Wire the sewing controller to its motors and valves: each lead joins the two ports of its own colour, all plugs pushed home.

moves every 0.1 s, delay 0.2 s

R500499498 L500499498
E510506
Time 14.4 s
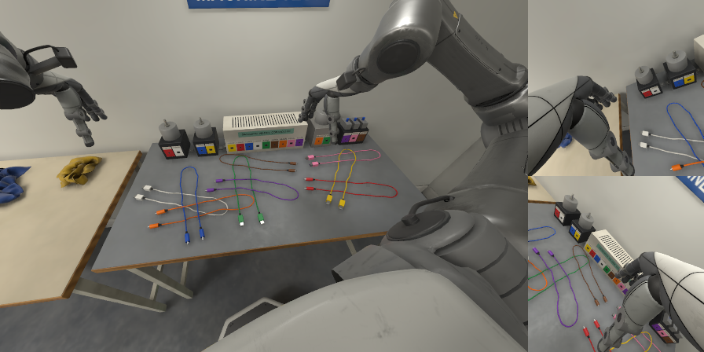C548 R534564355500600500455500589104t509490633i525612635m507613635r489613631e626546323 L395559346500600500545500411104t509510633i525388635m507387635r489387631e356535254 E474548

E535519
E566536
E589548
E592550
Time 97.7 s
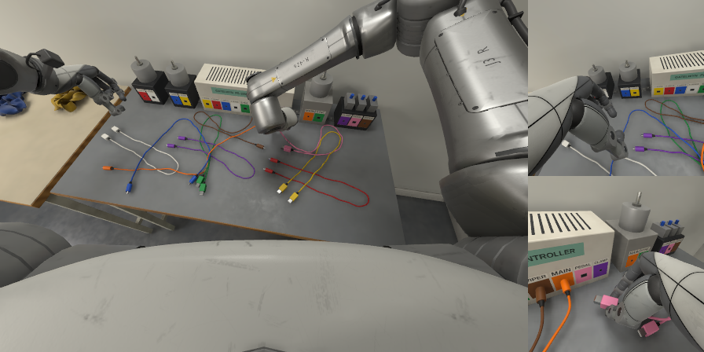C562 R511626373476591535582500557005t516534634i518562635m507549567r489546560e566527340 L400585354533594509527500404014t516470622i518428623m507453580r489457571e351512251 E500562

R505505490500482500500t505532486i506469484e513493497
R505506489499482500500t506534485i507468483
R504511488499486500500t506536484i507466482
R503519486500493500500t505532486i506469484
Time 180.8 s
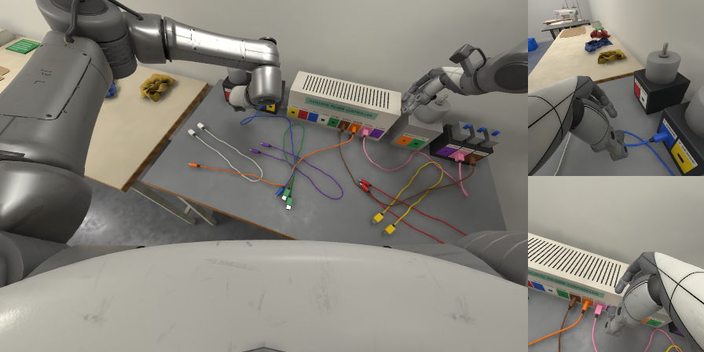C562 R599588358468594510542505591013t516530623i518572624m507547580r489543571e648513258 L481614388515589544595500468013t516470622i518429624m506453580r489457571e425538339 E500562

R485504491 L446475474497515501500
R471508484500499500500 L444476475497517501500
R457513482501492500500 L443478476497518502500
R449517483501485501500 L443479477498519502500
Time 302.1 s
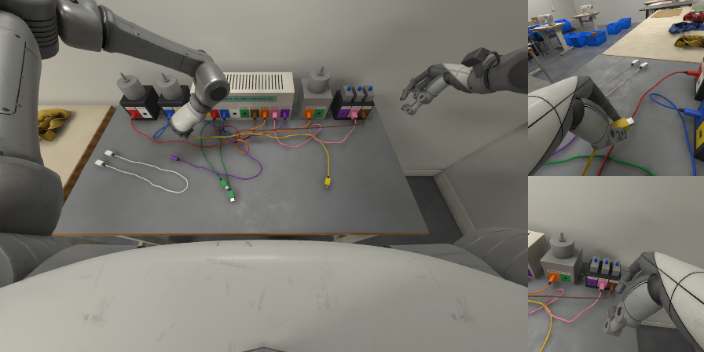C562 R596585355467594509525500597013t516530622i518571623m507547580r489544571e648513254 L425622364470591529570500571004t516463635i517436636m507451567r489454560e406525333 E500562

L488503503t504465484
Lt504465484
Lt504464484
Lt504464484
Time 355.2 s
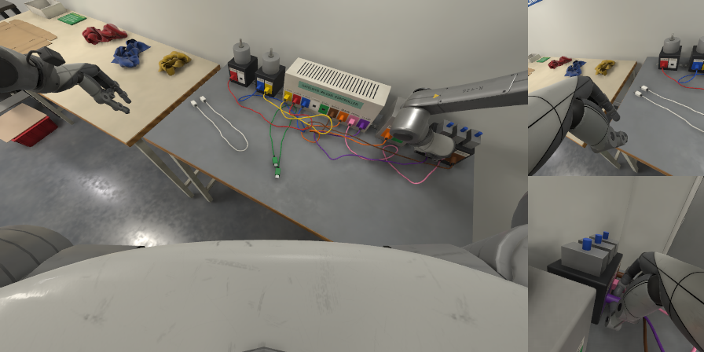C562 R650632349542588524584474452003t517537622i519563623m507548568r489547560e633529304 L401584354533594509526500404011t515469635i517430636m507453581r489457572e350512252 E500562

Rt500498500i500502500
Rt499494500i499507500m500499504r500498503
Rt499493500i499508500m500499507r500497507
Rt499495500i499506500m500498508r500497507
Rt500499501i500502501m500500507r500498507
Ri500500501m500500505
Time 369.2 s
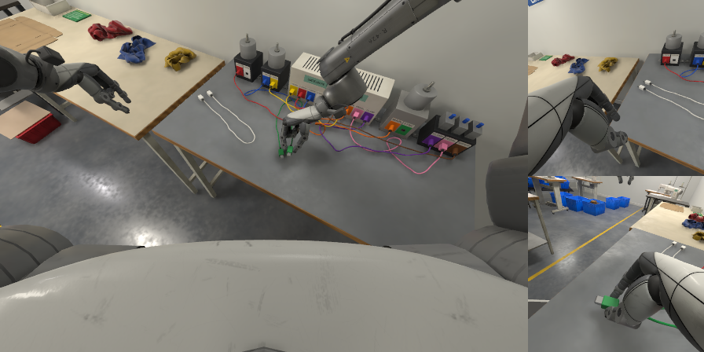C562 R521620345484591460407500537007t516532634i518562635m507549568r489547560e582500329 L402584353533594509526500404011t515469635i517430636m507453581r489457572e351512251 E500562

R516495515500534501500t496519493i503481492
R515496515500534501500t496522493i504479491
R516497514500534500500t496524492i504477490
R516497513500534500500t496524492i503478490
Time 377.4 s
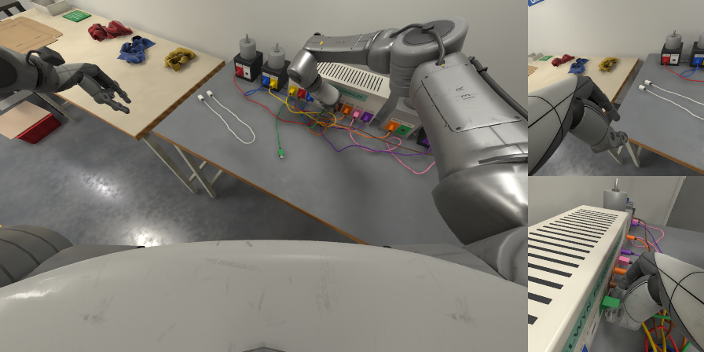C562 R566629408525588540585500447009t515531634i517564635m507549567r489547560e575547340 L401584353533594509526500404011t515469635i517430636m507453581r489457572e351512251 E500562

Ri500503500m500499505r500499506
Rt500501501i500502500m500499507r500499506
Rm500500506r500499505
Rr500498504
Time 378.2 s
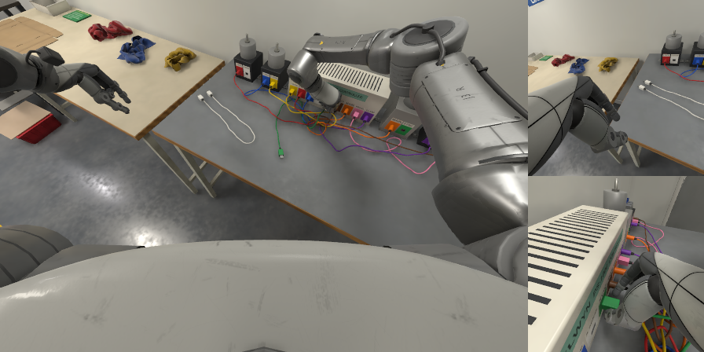C562 R566629407525588540585500447014t515529634i517571635m507547579r489543571e575547340 L401584353533594509526500404011t515469635i517430636m507453581r489457572e350512251 E500562

R495489489
R492485485
R490482482
R490482481
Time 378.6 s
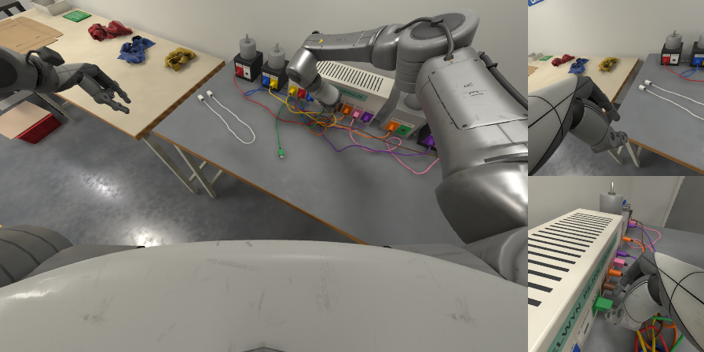C562 R564626404525588540585500447013t515530634i517571635m507547580r489543571e577545340 L401584353533594509526500404011t515469635i517430636m507453581r489457572e350512251 E500562

R491484483
R494489489
R498495495
hold
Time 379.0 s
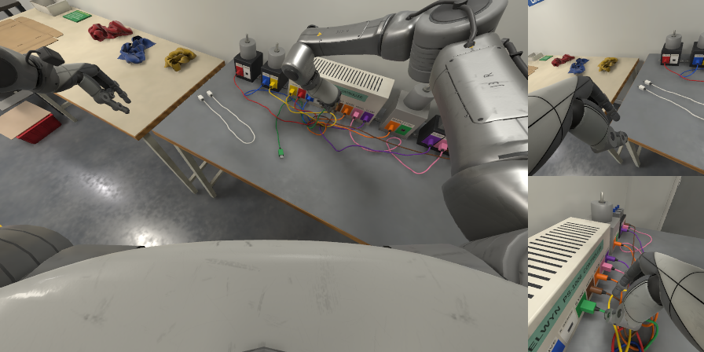C562 R560619398525588541585501447013t515530634i517571635m507547580r489543571e580539339 L401584353533594509526500404011t515469635i517430636m507453581r489457572e350512251 E500562

R501499499
hold
R495496493500499500500
R485491483500498500500
R479488477500490500500
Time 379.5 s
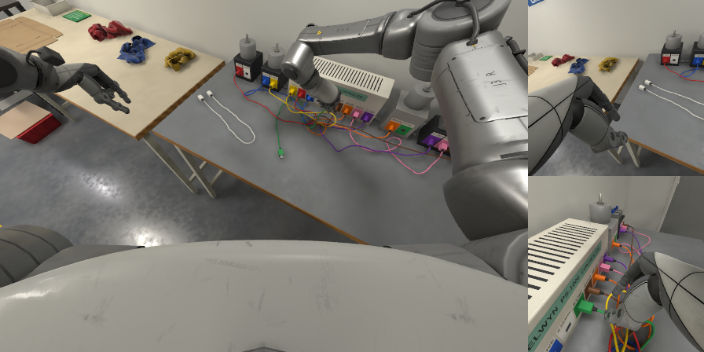C562 R560619397525588540585500447013t515530634i517571635m507547580r489543571e580538339 L401584353533594509526500404011t515469635i517430636m507453581r489457572e350512251 E500562

R481490477500478500500
R485494481499468500500
R487496485499465501500
R489497487499465501500
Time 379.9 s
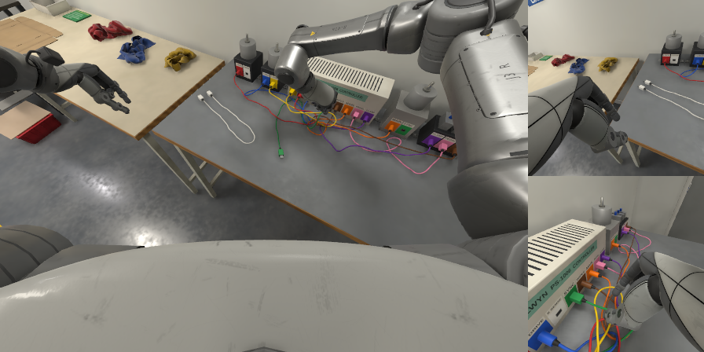C562 R552615390519588544592500461013t515530634i517571635m507547580r489543571e582533338 L401584353533594509526500404011t515469635i517430636m507453581r489457572e351512251 E500562

R490497488499465500500
R490498489499464500500
R490499490499464500500
R491499491499464500500
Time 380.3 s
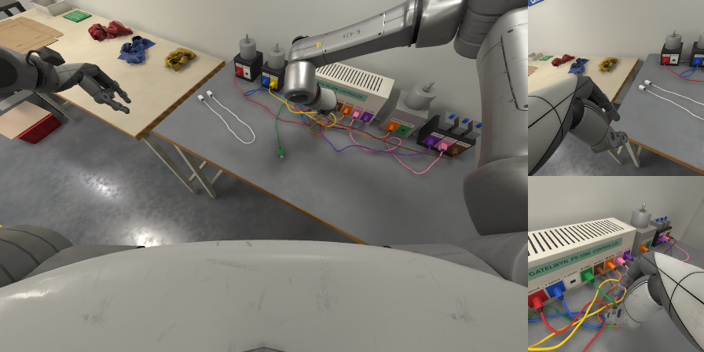C562 R546614384495589546599500511013t515530634i517571635m507547580r489543571e590525335 L401584354533594509526500404011t515469635i517430636m507453581r489457572e350512251 E500562

R491500492500465500500
R491500493500465500500
R491500494500464501500e525490483
R491500494500464501500
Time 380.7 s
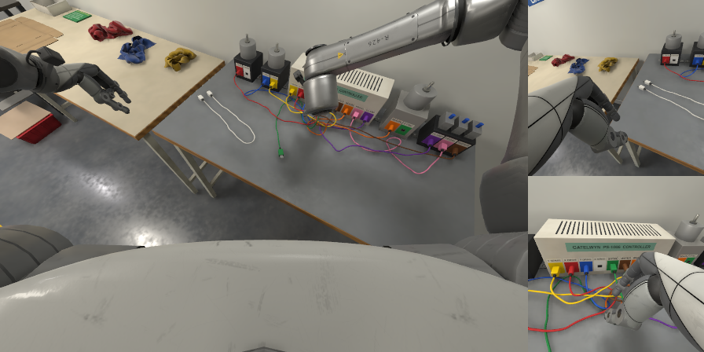C562 R540614381473589537581500559013t515530634i517571635m507547580r489543571e600520329 L401584354533594509526500404011t515469635i517430636m507453581r489457572e350512251 E500562

R492500494500464500500
R492500495500464500500
R491501496500465500500e506488492
R490501496500465501500e492483499
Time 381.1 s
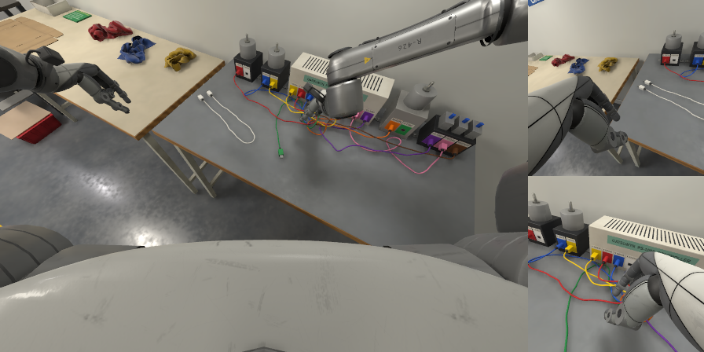C562 R535615377459590518540500591013t515530634i517571635m507547580r489543571e609516323 L401584354533594509526500404011t515469635i517430636m507453581r489457572e350512251 E500562

R489501497500464501500e480478505
R489501498500464500500
R489501498500465500500
R489502497500465500500
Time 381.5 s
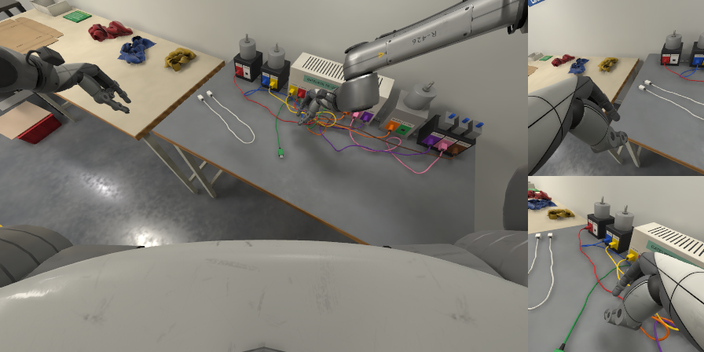C562 R530616374456590496490500599013t515530634i517571635m507547580r489543571e608509321 L401584354533594509527500404011t515469635i517430636m507453581r489457572e350512251 E500562

R489503496500464500500
R489503495500464500500
R488503494500465500500
R487504494501465499500
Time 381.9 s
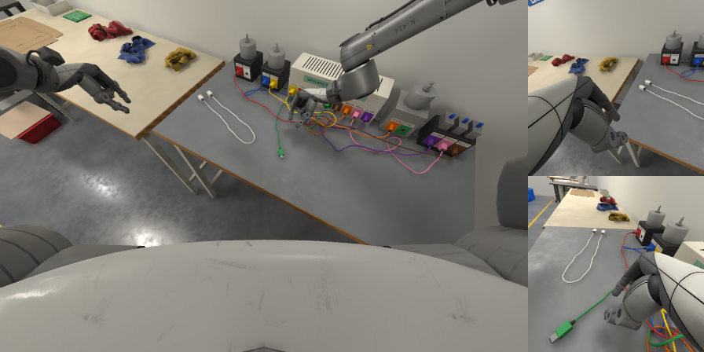C562 R526617372464590475442500581013t515530634i517571635m507547580r489543571e592503327 L401584354533594509527500404011t515469635i517430636m507453581r489457572e350512251 E500562

R486505494501464500500e463518517
R486505493500465500500e461520516
R485506492500465500500e459521514
R485508491500471500500e461521512
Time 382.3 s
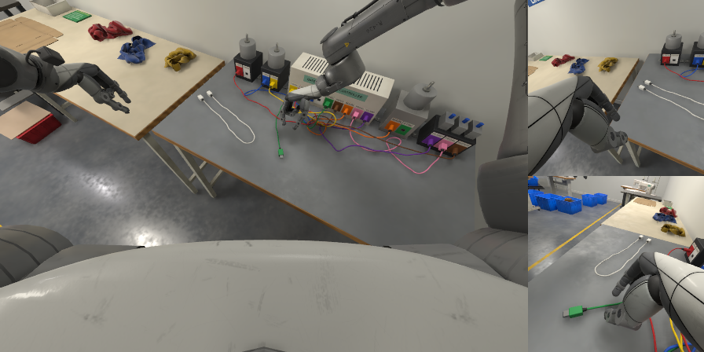C562 R521619369482590461409500541013t515530634i517571635m507547580r489543571e578508333 L401584354533594509527500404011t515469635i517430636m507453581r489457572e350512251 E500562

R485510490500480500500e465516508
R489509491500489500500
hold
hold
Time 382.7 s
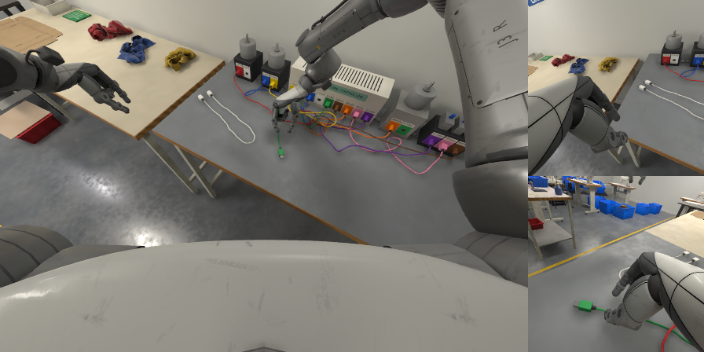C562 R516623366500590457400500501013t515530634i517571635m507547580r489543571e563515338 L401584353533594509527500404011t515469635i517430636m507453581r489457572e351512251 E500562

hold
hold
R501506487500498500500
R501513475501495500500
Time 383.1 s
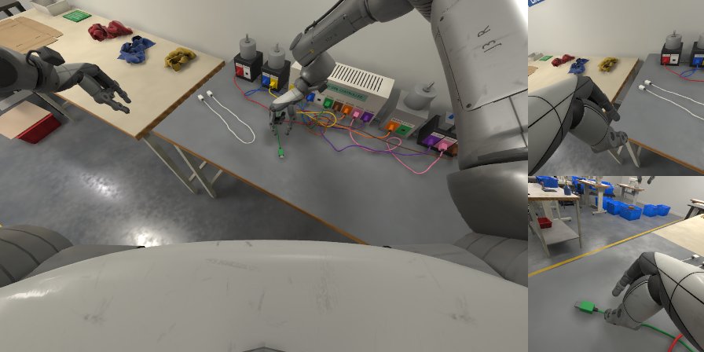C562 R515624365501590457400500497013t515530634i517571635m507547580r489543571e561516338 L402584353533594509526500404011t515469635i517430636m507453581r489457572e350512251 E500562

R502518472501494500500
R502520477500495500500
R502521483
R501519490
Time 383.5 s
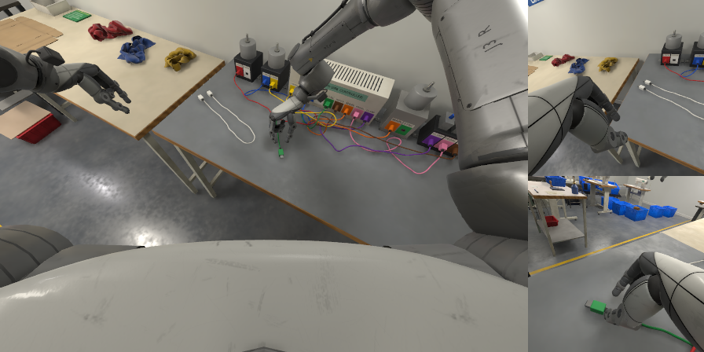C562 R515629357504591458400500492013t515530634i517571635m507547580r489543571e561516338 L402584353533594509526500404011t515469635i517430636m507453581r489457572e351512251 E500562

R501515494
R501512497
hold
R501506498
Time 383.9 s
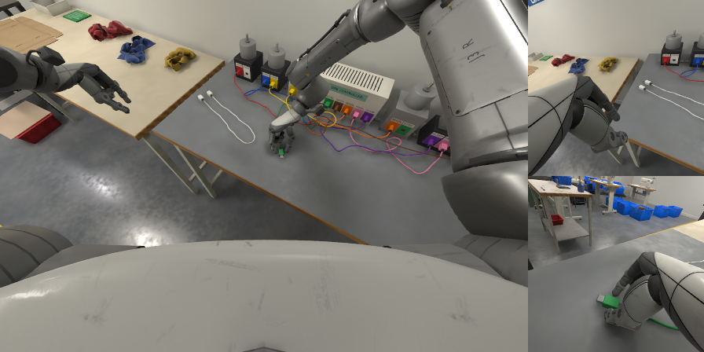C562 R515637353505590458401500489013t515530634i517571635m507547580r489543571e561521339 L401584353533594509526500404011t515469635i517430636m507453581r489457572e351512251 E500562

hold
hold
Rt500501500
Rt501504500i500496500
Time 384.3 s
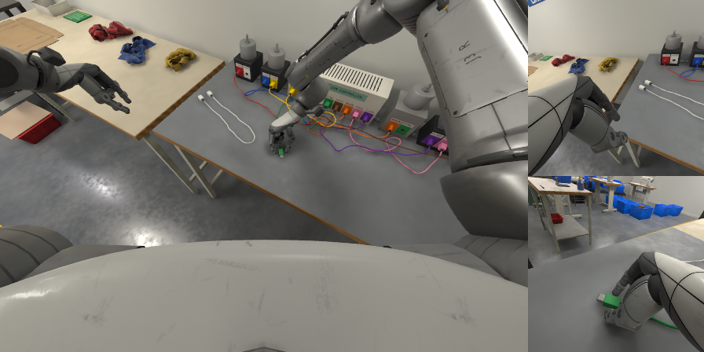C562 R515637353506591458401501490013t515530634i517571635m507547580r489543571e560522340 L401584354533594509526500404011t515469635i517430636m507453581r489457572e351512252 E500562

hold
hold
Ri500496500
R500506498t501504500i500496500
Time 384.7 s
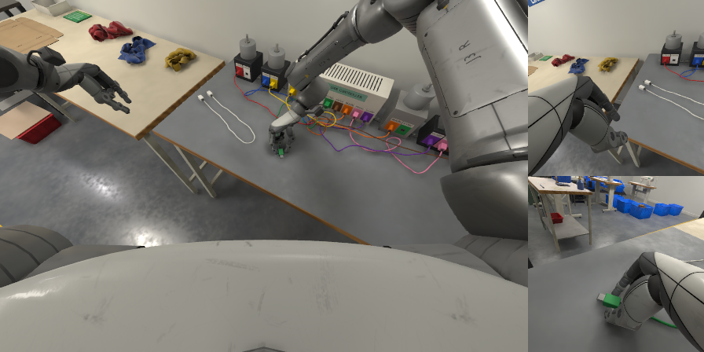C562 R515637353506591458401502490010t515531634i517568635m507547580r489543571e560521340 L401584354533594509526500404011t515469635i517430636m507453581r489457572e351512252 E500562

Ri500496500
Ri500496500
Rt501505500i501496500
Rt500501500i500499500
Rt501509498i501492497m500500499r500500499
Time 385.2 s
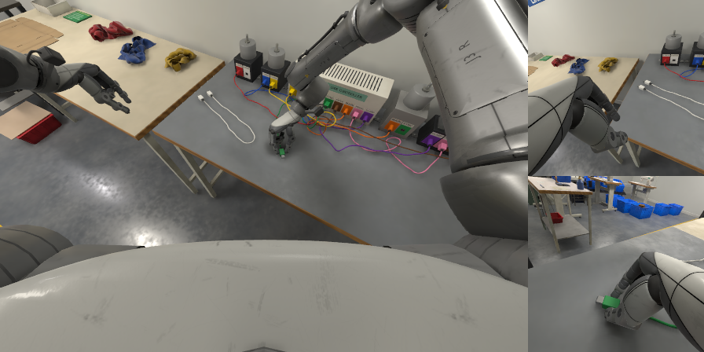C562 R515637353506591458401502490008t515531634i517564636m507547580r489543571e560521340 L401584354533594509526500404011t515469635i517430636m507453581r489457572e350512252 E500562

Rt502518495i503484494m500500496r500500497
Rt503525492i504479491
Rt502524492m500500496r500500497
Rt502525492m500500497r500500497
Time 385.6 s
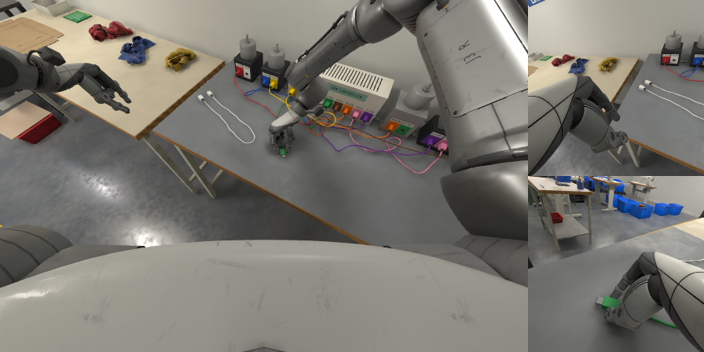C562 R515637353506591458401502490006t515532634i518561635m507547578r489543569e560521340 L401584354533594509526500404011t515469635i517430636m507453581r489457572e350512252 E500562

Rt503524492m500500497r500500497
Rt502524492i501481491m500500497r500500497
Rt502524492m500500497r500501497
R500504498t502524492m500500497r500501497
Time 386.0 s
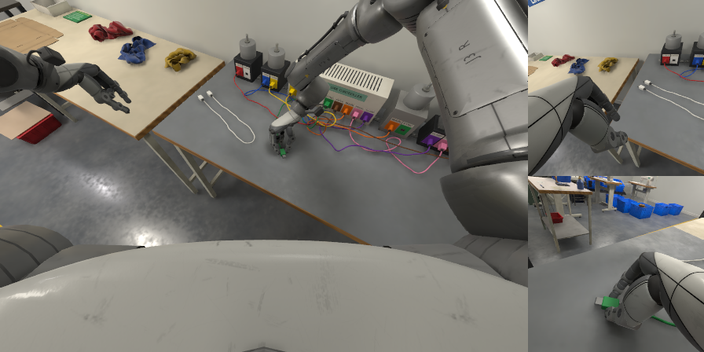C562 R515637353506591458401502490005t516532634i520560635m507547574r489543566e560521340 L401584354533594509526500404011t515469635i517430636m507453581r489457572e350512252 E500562

R500499498t503524492m500500497r500501497
R500492498t503524492m500500497
R500480498t503524492m500501497r500501498
R501469499t501517495i502487495e500478495
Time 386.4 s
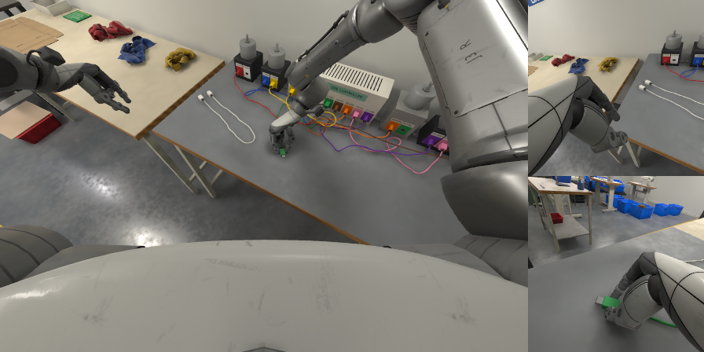C562 R515637353506591458401501490005t516532634i517561635m507547570r489545562e560521340 L401584354533594509527500404011t515469635i517430636m507453581r489457572e351512252 E500562

R501466498t501511498i502492498m500501498r500501499e499476494
R501469499t501511497r500502499e500479494
R501481499t501510498i502491497e500489496
R501492500t501510497i501489496e499498499
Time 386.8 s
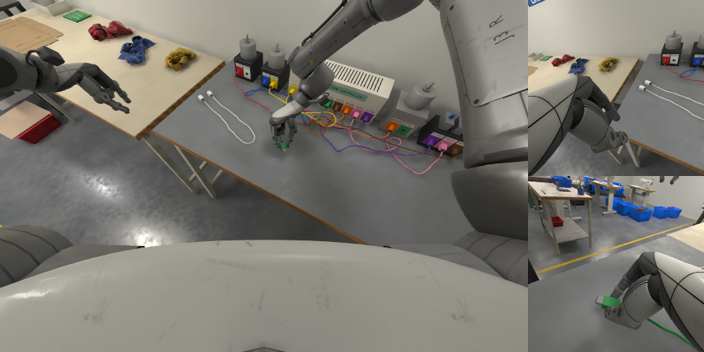C562 R515626352505591458401500490006t516533634i518562635m507548568r489546560e561512337 L402584353533594509526500404011t515469635i517430636m507453581r489457572e351512251 E500562

Rt501509498e498503501
hold
hold
R505500498500514501500t501513497i502489496m500500501
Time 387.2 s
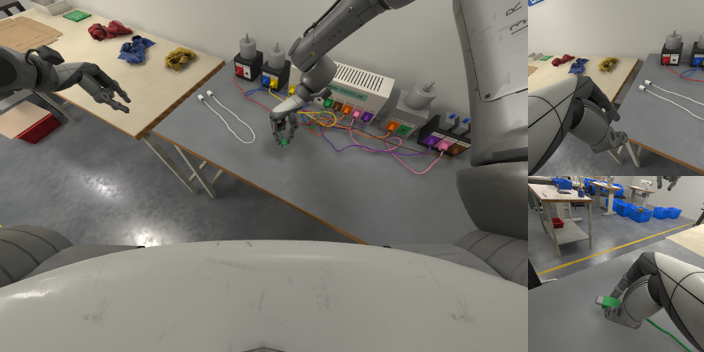C562 R515622353505591458401500490006t516532634i517562635m507548567r489547560e561508336 L402584354533594509526500404011t515469635i517430636m507453581r489457572e351512251 E500562

R508500498500528501500t501516496i502486495
R512499498500535500500t502518495i503484494
R512499498500536500500t502521493i504480492
R510500498500535500500t502523492i504477490
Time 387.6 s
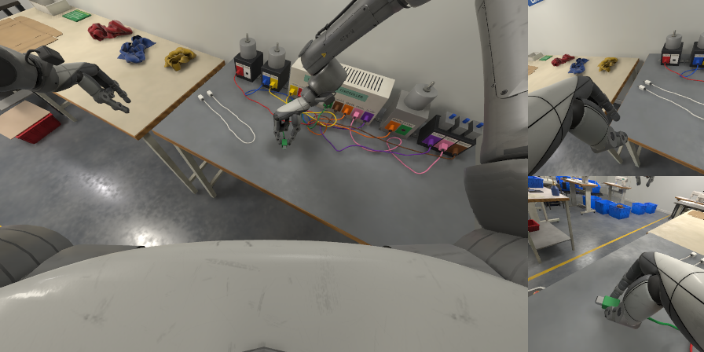C562 R517622352494591458401500515006t516533634i517562635m507548568r489547560e567506335 L402584353533594509526500404011t515469635i517430636m507453581r489457572e351512251 E500562

R508500498500535500500t503526490i504474487
R508500498500535500500t503529489i501471485
R508500497500535501500t504532487i503468483
R508500496500535501500t504532486i505469483
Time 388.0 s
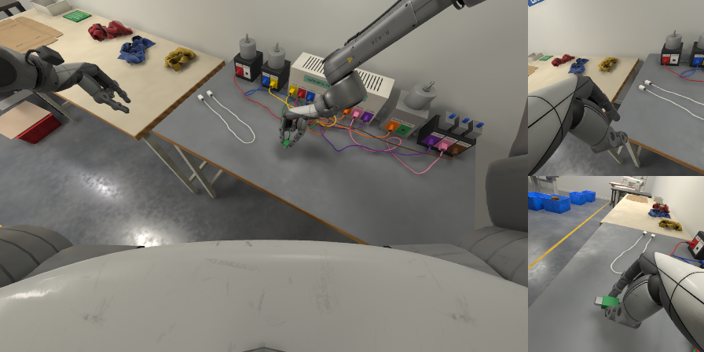C562 R519622353474591466421500562005t516534634i519561635m507549568r489547560e583503330 L401584354533594509526500404011t515469635i517430636m507453581r489457572e351512251 E500562

R509501494500535500500t504532486e583568471
R511501495500535499500t504532486e565573472
R511499498501535499500t504532487i505469483e538558481
R507499498501535500500t504532487
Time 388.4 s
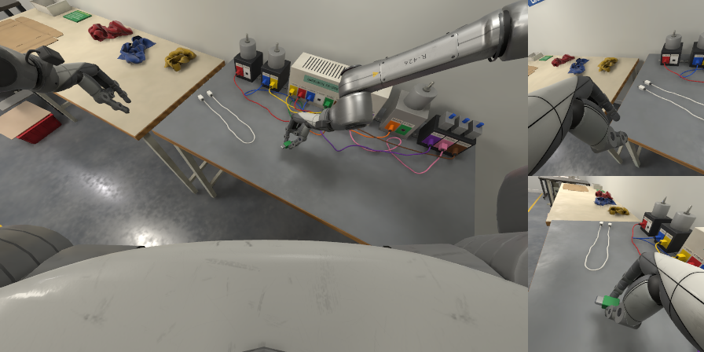C562 R521623351461590482461501592005t516534634i519561635m507549568r489547560e613519321 L401584354533594509526500404011t515469635i517430636m507453581r489457572e350512251 E500562

R504499498501536500500t504532487
R504500498501536500500t504532487
R504500498501535500500t504532487
R504501497501535500500t504532487
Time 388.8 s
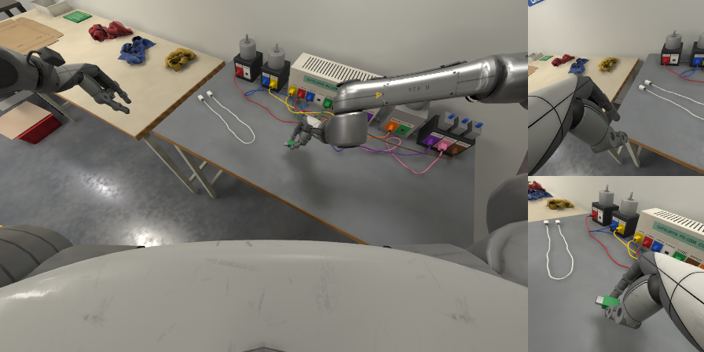C562 R525623352458591504511501599005t516534634i518561635m507549568r489547560e623539317 L401584354533594509526500404011t515469635i517430636m507453581r489457572e350512252 E500562

R504501497501536499500t504532487e465525525
R503500497501536499500t504532487
R502500497501535499500t505532487e457518524
R502501497500535499500t505532487e454505525
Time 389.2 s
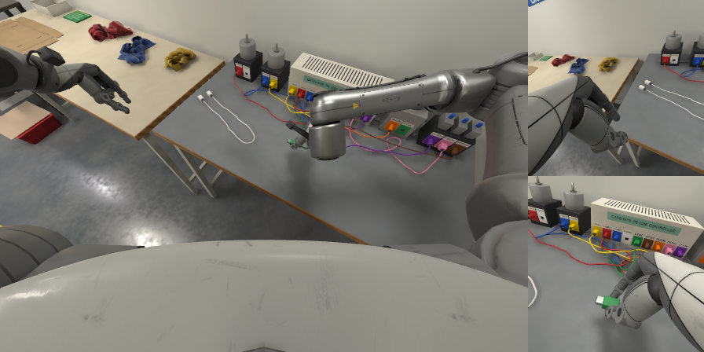C562 R527622352465591524558501581005t516534634i518561635m507549568r489547560e613550324 L401584354533594509527500404011t515469635i517430636m507453581r489457572e350512252 E500562

R502501498500535499500t505532487e451492525
R502500499500536499500t505532487e452487522
R503499500501536499500t505532487e457485518
R503500500500536499500t505532487e461485514
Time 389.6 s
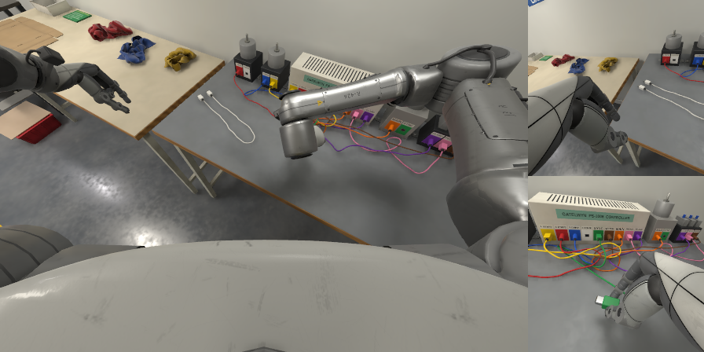C562 R530623351481591538590501543005t516534634i518561635m507549568r489547560e597553333 L401584354533594509527500404011t515469635i517430636m507453581r489457572e350512251 E500562

R503500500500535499500t505532487e466485511
R504500500500535500500t505532487e471484508
R504500500500535500500t505532487e475482507
R505499501500536500500t505532487e477482505
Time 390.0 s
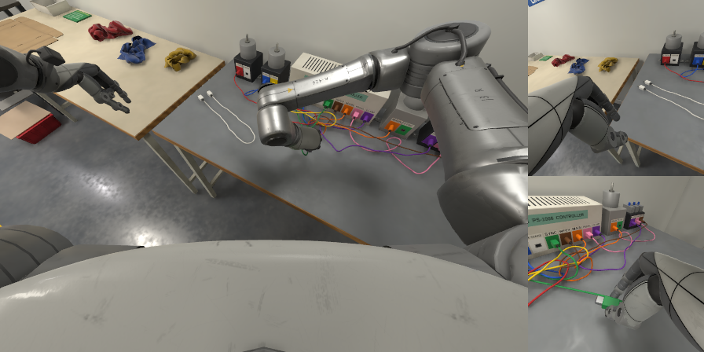C562 R532623351503591542600500493005t516534634i518561635m507549568r489547560e582547339 L401584354533594509526500404011t515469635i517430636m507453581r489457572e351512251 E500562

R506500501500536500500t505532487e481483503
R506499501500535500500t505532487e485481502
R507500501500535500500t505532487e489484501
R508499501500535501500t505532487e497490500
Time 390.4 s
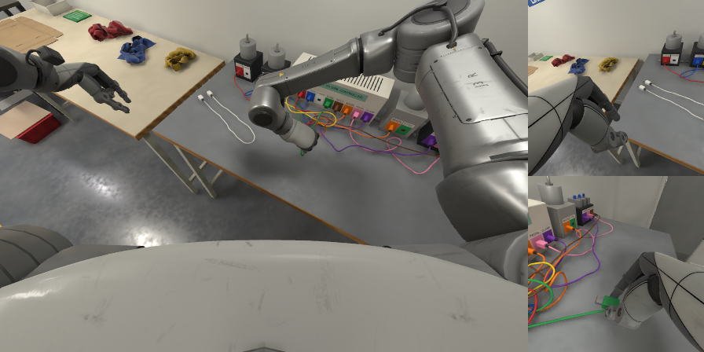C562 R535623351524590535583500444005t516534634i518561635m507549568r489547560e573540340 L402584354533594509526500404011t515469635i517430636m507453581r489457572e351512251 E500562

R509500501500535501500t505532487e507502499
R511500502500534501500t505532487
R512501501499534500500t505532487
R514500501500535500500t505532487
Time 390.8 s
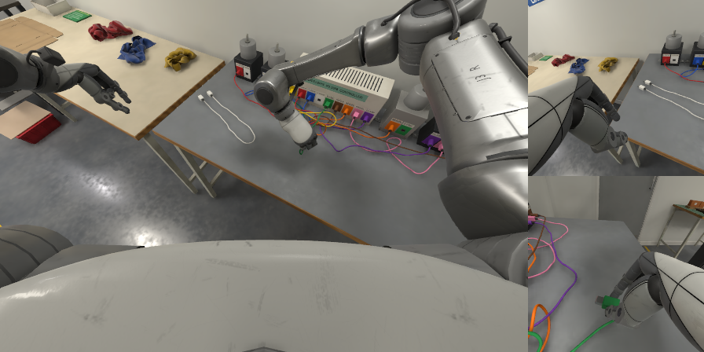C562 R539623351538590520545500411005t516534634i518561635m507549568r489547560e572536340 L402584354533594509526500404011t515469635i517430636m507453581r489457572e351512251 E500562

R516500501500533500500t505532487
R524500500500526501500t505532487
R532501499500517501500t505532487
R538501498t505529489i505472485
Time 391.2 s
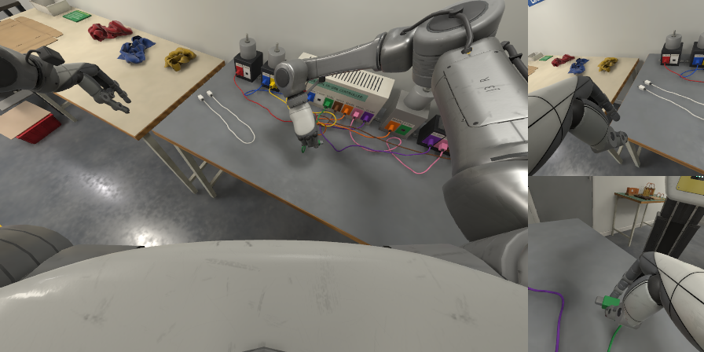C562 R545623351543590499498500400005t516534634i518561635m507549568r489547560e582541339 L401584353533594509526500404011t515469635i517430636m507453581r489457572e351512251 E500562

R541501498500502500500t504521493i503479490m500500499
R542501497t503514496i502485494
R543501497
R543501497t504514496
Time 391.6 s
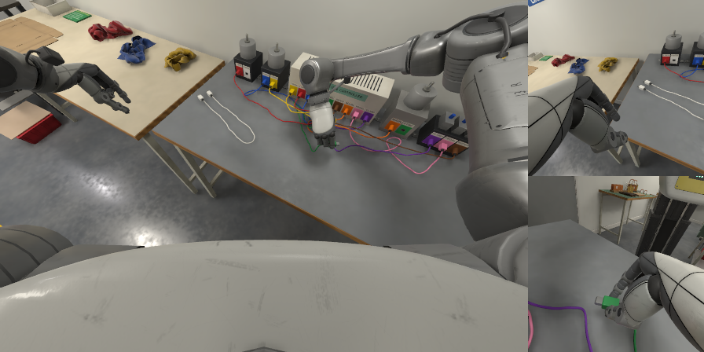C562 R560624351542591495488500401005t516534634i522561635m507549568r489547560e595541334 L401584353533594509526500404011t515469635i517430636m507453581r489457572e350512251 E500562

R543501497t504515496
R542501497
R542500497
R542501497
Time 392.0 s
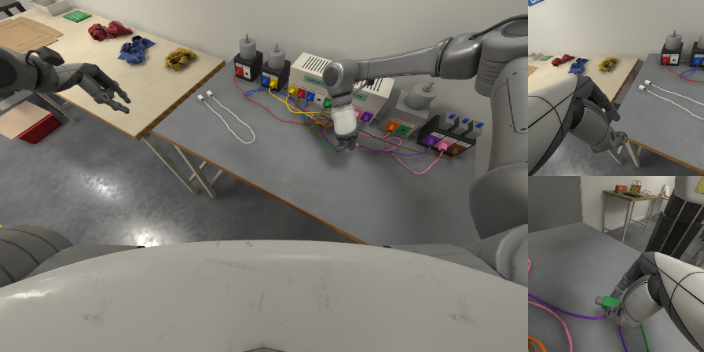C562 R578625350542591494488500401006t516532634i517561635m507548567r489547560e606539329 L401584353533594509526500404011t515469635i517430636m507453581r489457572e350512251 E500562

R542501497e516494488
R543501496
R542500496
R542500496
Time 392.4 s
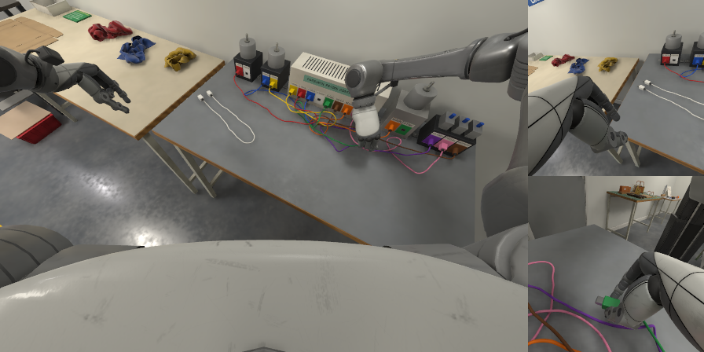C562 R595625350542591494488500401006t516532634i517561635m507548567r489547560e615536323 L401584354533594509526500404011t515469635i517430636m507453581r489457572e350512251 E500562

R542501496
R543501495
R542501494
R540500494
